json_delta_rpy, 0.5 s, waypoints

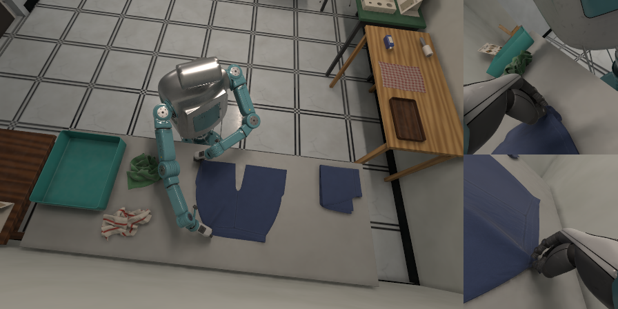R 687 -392 827, 4 2 -100, 92 38 4, 0, tips 17 42 123, 28 54 124, 4 59 125. L 299 -168 846, 0 0 -100, 60 80 0, 0, tips 12 -44 121, 20 -54 124, 4 -56 125. Base. Camera 788 -386 2195, -27 28 -92, 60 79 6

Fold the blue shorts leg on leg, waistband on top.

{"right": {"position": {"x": -0.1, "y": 4.1, "z": 18.2}, "rotation": {"roll": -0.4, "pitch": 1.0, "yaw": -1.4}, "thumb": {"thumb_x": 1.8, "thumb_y": 26.7, "thumb_z": -13.3}, "index": {"index_x": -7.7, "index_y": -16.4, "index_z": -7.8}, "middle": {"middle_x": 0.5, "middle_y": -9.8, "middle_z": -4.7}}, "left": {"position": {"x": 10.2, "y": 9.3, "z": 53.9}, "rotation": {"roll": 0.0, "pitch": 0.1, "yaw": -0.1}, "thumb": {"thumb_x": 7.0, "thumb_y": -22.0, "thumb_z": -11.0}, "index": {"index_x": 0.2, "index_y": 17.8, "index_z": -8.4}, "middle": {"middle_x": 1.0, "middle_y": 9.6, "middle_z": -5.0}}, "base": {"forward": 0.0, "left": 0.1, "turn_left": 0.0}}
